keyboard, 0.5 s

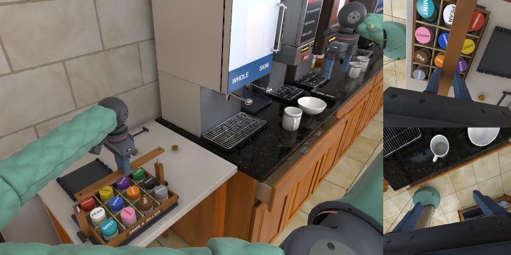R 560 388 1010, 0 100 0, 82 0 58, 110. L -228 567 659, 0 100 1, -71 0 70, 27. Base. Camera 717, -1 53 85, 100 2 0

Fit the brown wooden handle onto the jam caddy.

R> a1 f1 w1 L> a3 f7 s21 x26
